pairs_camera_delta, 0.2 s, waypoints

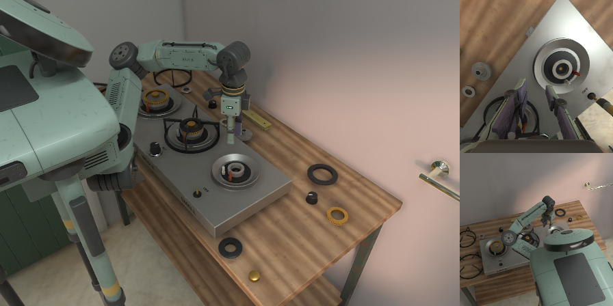R 8 -57 1114, -1 77 64, -21 63 -75, 34. Base. Camera 840, 1 -76 -65

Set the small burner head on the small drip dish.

position x=+12 y=-21 z=+49 rotation rx=+0.6 ry=-4.6 rz=-3.9 grip=+1 | base forward=+0 left=+0 turn_left=+0.0
